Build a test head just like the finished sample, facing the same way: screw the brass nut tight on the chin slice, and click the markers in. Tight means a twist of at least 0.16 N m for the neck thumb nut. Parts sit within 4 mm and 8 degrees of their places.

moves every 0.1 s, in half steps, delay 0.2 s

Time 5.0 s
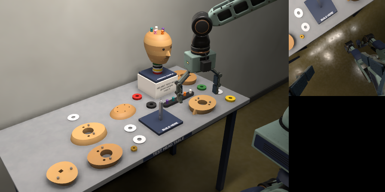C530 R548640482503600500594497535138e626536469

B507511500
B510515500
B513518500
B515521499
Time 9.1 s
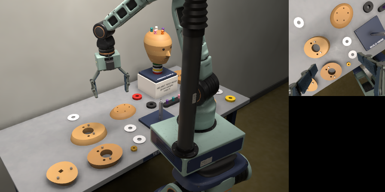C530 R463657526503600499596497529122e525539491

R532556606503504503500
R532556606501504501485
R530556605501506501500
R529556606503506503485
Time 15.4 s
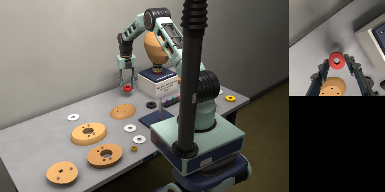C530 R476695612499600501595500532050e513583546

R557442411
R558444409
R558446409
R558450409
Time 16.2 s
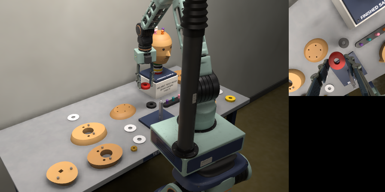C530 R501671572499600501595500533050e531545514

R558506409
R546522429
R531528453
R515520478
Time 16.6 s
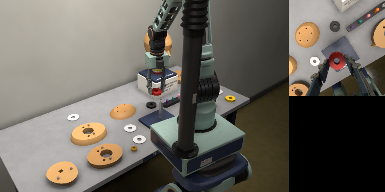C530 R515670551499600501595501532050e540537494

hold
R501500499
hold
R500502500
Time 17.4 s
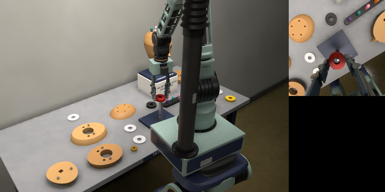C530 R518675547500600500595500532050e540537495

R500542500
R500550500
R500560500500500500490
R500566500
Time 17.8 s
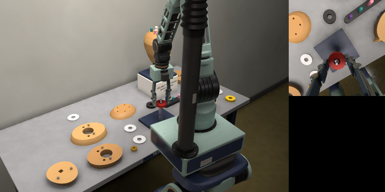C530 R518683547500600500595500533053e538539501

R500568500
R500564500
R500552500
R500536500
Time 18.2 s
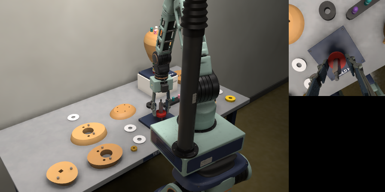C530 R518698547500600499595500533054e533546515

R499518499
hold
hold
R501502499500500500514
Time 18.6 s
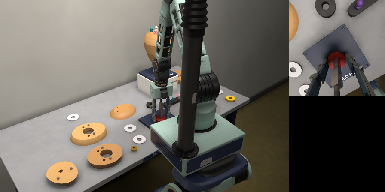C530 R518705547500600500595500533054e529551522

hold
R500500500
hold
hold
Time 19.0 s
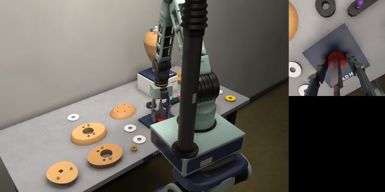C530 R518705547500600500595500533069e529551522

hold
R500478503
R498460510500502500500
R495462537500506500500e521486484
R497476568500510500500
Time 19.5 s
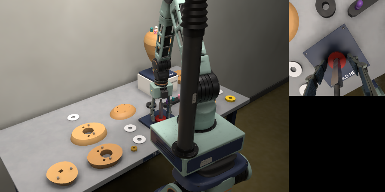C530 R518701548500600500595500532069e531548518

R515486591500514500500
R539488602500512500504
R567488595
R588490585500502500505
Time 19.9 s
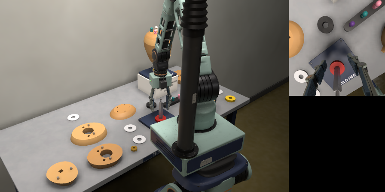C530 R519696560500600500597500526069e534549521

R597492571
R601494567503498500500
R603498563
R606500563501496499505
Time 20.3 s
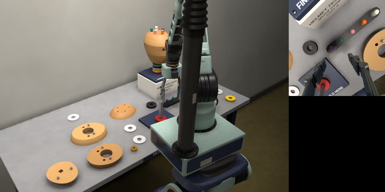C530 R537694579500600499597500523074e544553528

R604502565
R603506566501498499500
R600512566501496499500
R602516565501496499503
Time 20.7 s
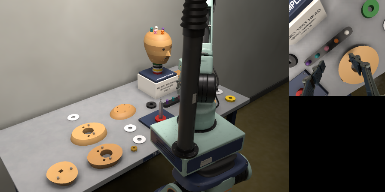C530 R560694593500600499597500526079e557559535

R606520563503496500500
R605522559503496500500
R603524555501496499500
R599526550501494499500
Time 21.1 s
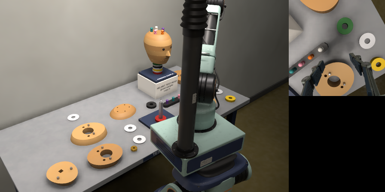C530 R583697607499600499596501528082e569570542

R583524541501494499500
R561518529
R530510516
R510504505
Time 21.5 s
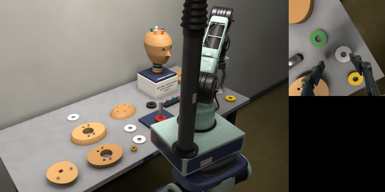C530 R604703618499600499595501532082e580585548

hold
hold
R499514501
R497526503
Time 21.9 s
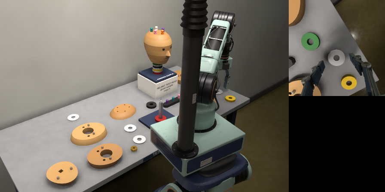C530 R608704620500600500595500533082e582589549

R497524503
R499514501
hold
hold
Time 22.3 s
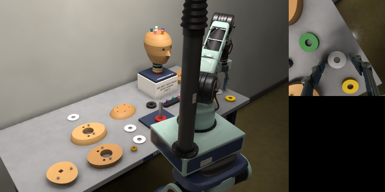C530 R607708620500600500595500533082e582592550

R500500500501500499467
hold
hold
hold
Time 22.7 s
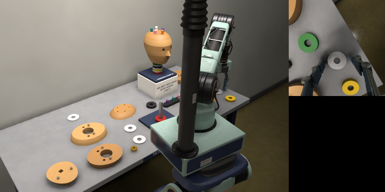C530 R607709620500600500595500533081e582591550

hold
hold
hold
hold
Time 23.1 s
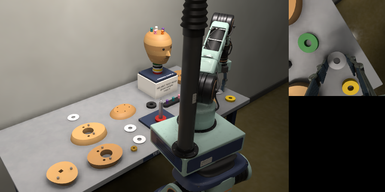C530 R607709620501600500595499533057e581591550

R496478496
R488456489
R465442473
R443444455
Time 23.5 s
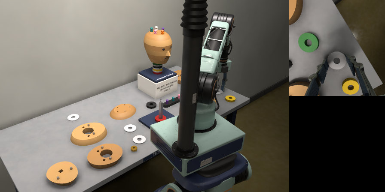C530 R607707620501600500595499533057e581590550

R428444441
R420448432
R414450429e462422446
R414450429
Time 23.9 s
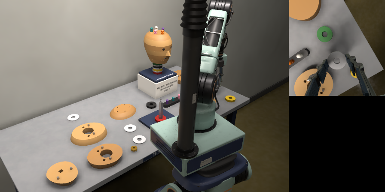C530 R596695611501600501595499532057e575573542

R414450429
R413452431
R411456429
R413456428
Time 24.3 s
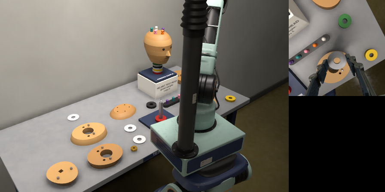C530 R575682594501600502595499533057e562553526

R413458428
R411460429
R411464429
R409468426
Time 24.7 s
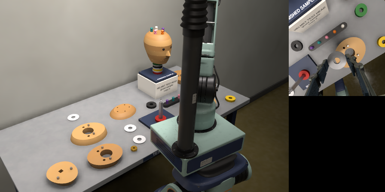C530 R558674580501600502595499532057e555544514

R410476425
R409484426
R409502426
R414520429
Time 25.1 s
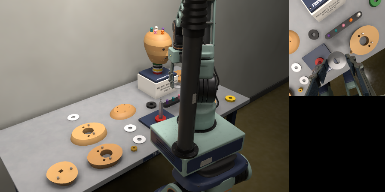C530 R539667564501600501595499532057e547538498

R435530446
R456532464
R478520482
R493506495
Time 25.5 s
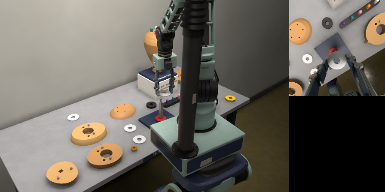C530 R521670549501600501595499532057e543536492

hold
hold
R499516501
R499532501
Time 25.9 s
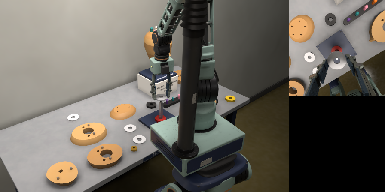C530 R518673547500600501595500533057e543537493

R500538503
R500538500
R501550499
R500564500500498500500
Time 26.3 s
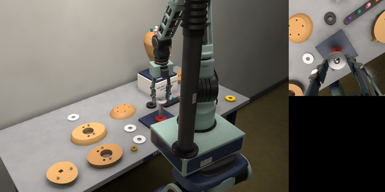C530 R518678547500600500595500533057e542538499

R500574500
R500574500
R500560500
R500542500
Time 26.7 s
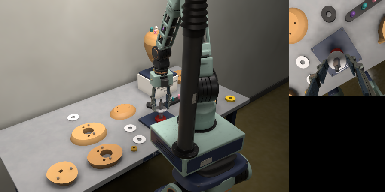C530 R518692547500600500594500533057e538544512

R500520500
hold
hold
R500500500500500500516
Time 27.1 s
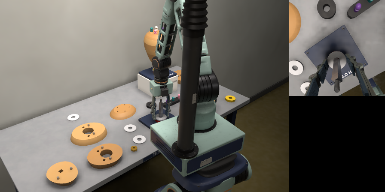C530 R518702547500600500594500533057e534549521

hold
hold
hold
hold
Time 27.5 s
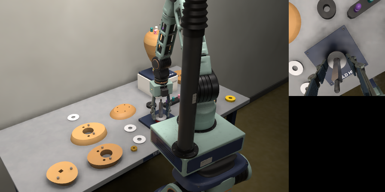C530 R518702547500600500594500533065e534549521

hold
R497482506500502500500
R496466517500504500500
R501468540500506500500
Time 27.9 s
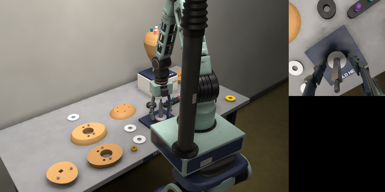C530 R518701547500600500594500533073e534549521

R513482562500510500500
R540490571499508501500
R572492564500504500500e554508524
R596492556e563506516
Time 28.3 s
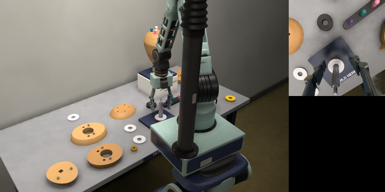C530 R522695559500600500596500527073e540548521

R605492548500500500503
R613494544500498500500
R613494541
R613494541501498499500
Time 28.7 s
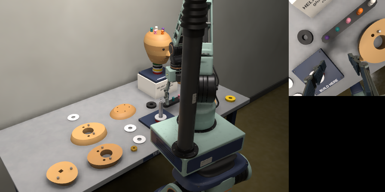C530 R545694570500600499596501527076e554550523

R614496542501496499500
R613498544
R611500542
R613504541501498499500
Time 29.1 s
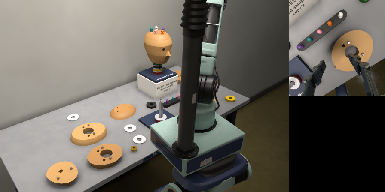C530 R566693578499600500596501529076e564552525

R611508542501498499503
R614512542501498499500
R611516540
R611524539501498499500
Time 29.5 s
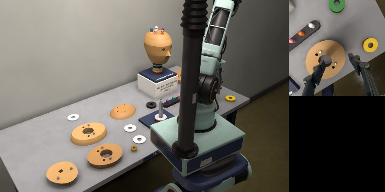C530 R591694588499600500595501531078e577559528

R603530536501496499500
R582530528
R560524521
R531514513
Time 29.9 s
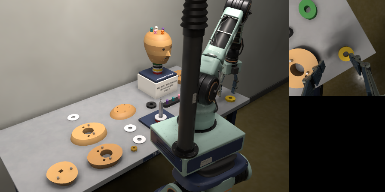C530 R615699595499600500594501533079e589571532

hold
hold
hold
R500512500
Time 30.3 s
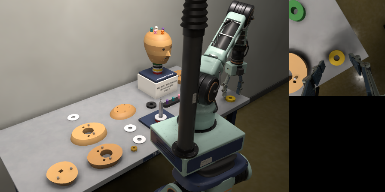C530 R620702598500600500594500533079e593576534

R499524501
R499530501
R500526500
R500514500
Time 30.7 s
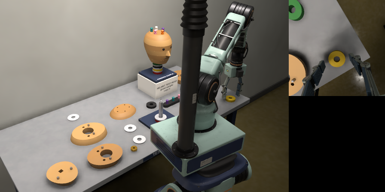C530 R620706598500600500594500533079e594579536

hold
hold
R500500500500500500467
hold
hold
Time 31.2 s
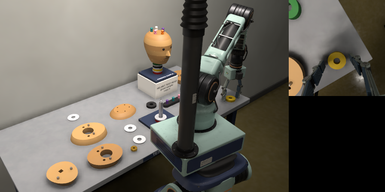C530 R620708598500600500594500533079e594580536

hold
hold
hold
hold
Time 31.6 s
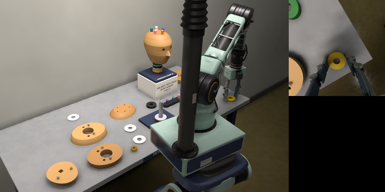C530 R620708598500600500594500533055e594580536

hold
hold
R500500500500500500493
R500500500500500500504
hold
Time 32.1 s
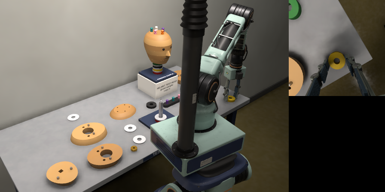C530 R620708598500600500594500533051e594580536

hold
hold
hold
R494482497
R486460494e492470483
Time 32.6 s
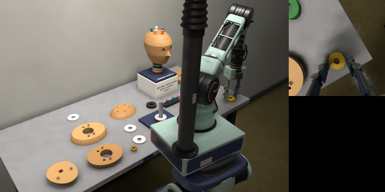C530 R620708598500600500594500533050e594580536

R461448481e480450475
R437450466e465438473
R414452459e451432469
R405454454e446434468
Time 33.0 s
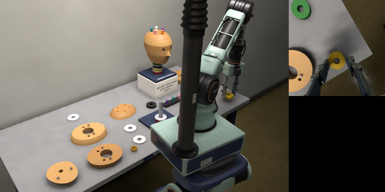C530 R614700595500600501594500533050e592573533

R403456450e445438463
R401456450e445444460
R401458450
R402458451
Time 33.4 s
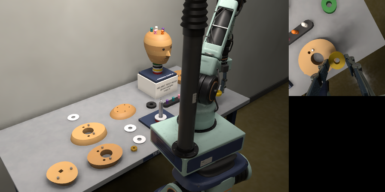C530 R594689585501600501594499533050e580558525

R399460451
R401460450497500500500
R401462450
R398462450
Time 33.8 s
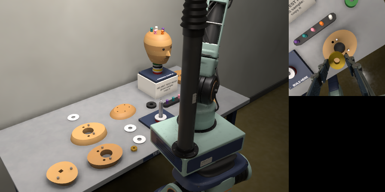C530 R572680574501600501594499533050e567547515

R399466451
R398468450
R398470450
R398474450
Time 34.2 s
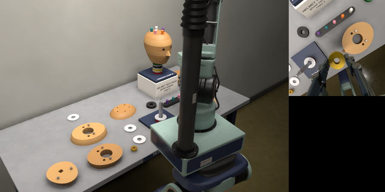C530 R550672563501600501595499533050e555539502

R398486450
R402500451
R424516464
R450526478
